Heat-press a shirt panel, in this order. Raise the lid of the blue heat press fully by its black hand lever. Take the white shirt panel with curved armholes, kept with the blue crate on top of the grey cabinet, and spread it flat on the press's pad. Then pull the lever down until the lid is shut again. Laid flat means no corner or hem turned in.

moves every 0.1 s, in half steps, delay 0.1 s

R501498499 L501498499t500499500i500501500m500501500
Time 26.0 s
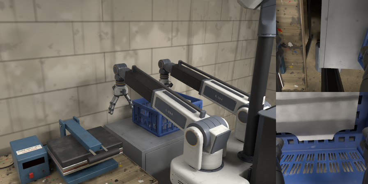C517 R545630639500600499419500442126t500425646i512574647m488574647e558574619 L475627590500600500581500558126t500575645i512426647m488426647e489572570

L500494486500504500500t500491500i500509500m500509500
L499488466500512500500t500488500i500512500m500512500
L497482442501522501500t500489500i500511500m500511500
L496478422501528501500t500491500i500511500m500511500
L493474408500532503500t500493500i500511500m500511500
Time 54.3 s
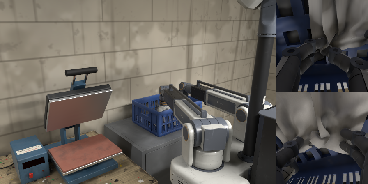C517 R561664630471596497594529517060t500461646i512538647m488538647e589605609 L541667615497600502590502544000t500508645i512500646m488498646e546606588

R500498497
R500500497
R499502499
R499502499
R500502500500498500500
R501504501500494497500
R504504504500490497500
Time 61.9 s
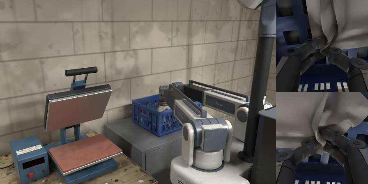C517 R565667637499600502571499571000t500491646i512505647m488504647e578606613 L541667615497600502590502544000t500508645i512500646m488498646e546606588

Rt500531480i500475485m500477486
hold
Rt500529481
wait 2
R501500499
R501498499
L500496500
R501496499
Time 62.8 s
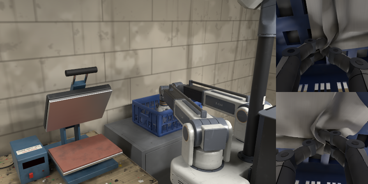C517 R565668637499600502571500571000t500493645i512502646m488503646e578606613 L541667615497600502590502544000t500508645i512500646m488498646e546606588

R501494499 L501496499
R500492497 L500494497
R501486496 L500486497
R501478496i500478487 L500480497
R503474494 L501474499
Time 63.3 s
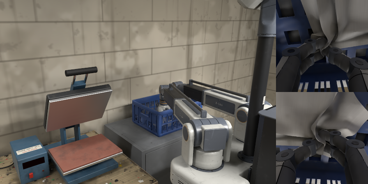C517 R565666636499600502571500571000t500493645i512502646m488503646e578605613 L541665615497600502590502544000t500508645i512500646m488498646e546605589

R503474494 L501474499
R503476494 L501476499
R503480497 L500480497
R503488497
hold
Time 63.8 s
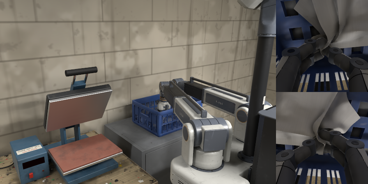C517 R566661636499600502571500571000t500493645i512502646m488503646e578600612 L541660615497600502590502544000t500508645i512500646m488498646e546600589

L501498499
hold
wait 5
R500474497506500503500 L499476499503500503500
R499448499510500507500 L500450500507500507500
R499422499516500509500 L500424500515500511500
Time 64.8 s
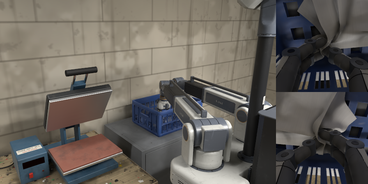C517 R566658636497600504571499571000t500493645i512502646m488503646e579599612 L541657615496600503590502544000t500508645i512500646m488498646e547599588

R499408499519500512500 L499410501519500512500
R497394497520500513500 L497396500519498512500
R497388494519500512500 L497388497517498514500
R496384493515500511500 L497384494515500511500
R495384490512500508500 L494384492512500508500
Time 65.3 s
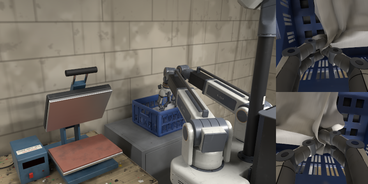C517 R565632636487597520571495570000t500493645i512502646m488503646e583581603 L540632616485597518589505546000t500508645i512500646m488498646e551581581

R494384486510500507500 L492386488510500507500
R491388481510500507500 L489388482509500508500
R479398464509500508500 L480398465509500508500
R468416443507500507500 L467414445509500505500
R453444421 L453444424
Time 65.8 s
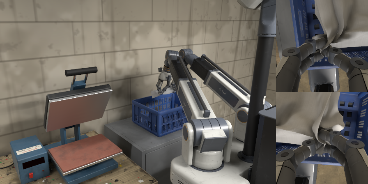C517 R561605631481594528572494570000t500493645i512502645m488503646e584559595 L536604610479594527589507546000t500508645i512500646m488498646e552558573

R444472407500500503500 L446470408503500500500
R441490402 L443490403
R444496399 L444496401501502499500
R444498399499498501500 L444498401
R447500399497498503500 L446498400500500497500
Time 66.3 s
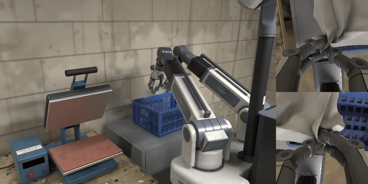C517 R548599609479593529572494569000t500493645i512502645m488503646e575554575 L524599589480593529589505546000t500508645i512500646m488498646e542554551

R448500397 L447500399
R448500397496500502500 L450500398499500499500
R448502397 L448500400497502497500
R450502398497498500500 L448500400
R450504398497498500500 L448500400497500497500
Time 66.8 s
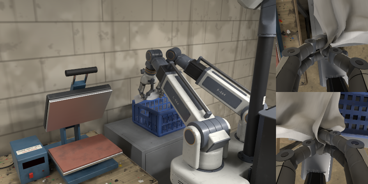C517 R533600580478594528571496570000t500493645i512502645m488503646e565555554 L508599561482594529590503544000t500508645i512500646m488498646e530556527

R448504397496500502500 L448502400496500496500
R447504399496500502500 L446502403494500495500
R446504400 L444504404494500495500
R443504403499498501500 L443504403494500495500
R441504402 L441504404496500496500
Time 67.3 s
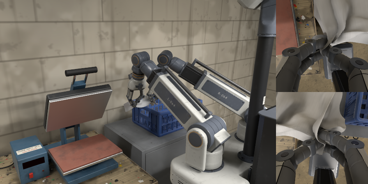C517 R519602554478594526571498570000t500493645i512502645m488503646e554556534 L494601535487596526590500544000t500508645i512500646m488498646e518557508

R439506405499500504500 L439504407
R436510407500500506500 L436508410500500500500
R430514413502498504500 L429514415504500504500
R424520421504498504500 L422518422507500507500
R418524429506500505500 L418524429510500510500
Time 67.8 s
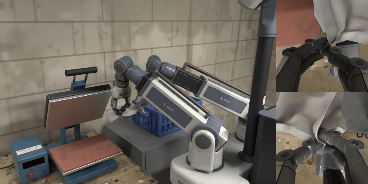C517 R501605531475593527571498571000t500493645i512502645m488503646e541558515 L476604512487595527590500544000t500508645i512500646m488498646e505559489

R414528434506500505500 L414528436513500509500
R410530441506500505500 L412530442515500511500
R409532445507500507500 L410532447512500511500
R408532449507500507500 L409532451510500510500
R408530452507500507500 L408528455509500508500
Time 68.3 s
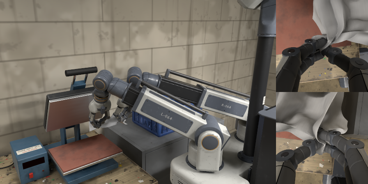C517 R477613515472590533571497570000t500493645i512502645m488503646e521564498 L453612497480590538590502543000t500508645i512500646m488498646e489566472

R418524459 L418524462
R434518468502498504500 L434518468503498506500
R453512478502498504500 L453512478
R470508485 L468506487
R486502492 L484502493
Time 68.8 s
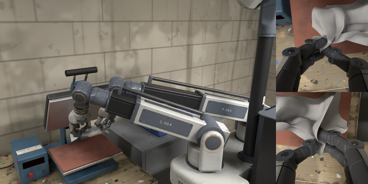C517 R460618507469588536571497570000t500493645i512502645m488503646e503570488 L435617489477588541590503544000t500508645i512500646m488498646e473572463

R496498499
hold
hold
hold
hold
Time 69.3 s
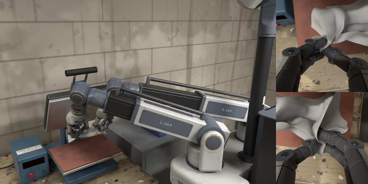C517 R457619506468588536571497570000t500493645i512502645m488503646e501571487 L433618488476588541590503544000t500508645i512500646m488498646e471572462

R504496501
R506496503 L504496504
hold
R503498503
L503498500
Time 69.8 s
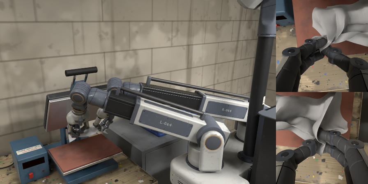C517 R458619506468588536571497571000t500493645i512502645m488503646e501571487 L433618488476588541590503544000t500508645i512500646m488498646e471572462

hold
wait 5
R499506510501500501500 L496506510506500503500
R495514520503500503500 L491516519509500505500
R493524529503500506500 L485526527510500507500
R488530533504498507500 L484530535512500508500
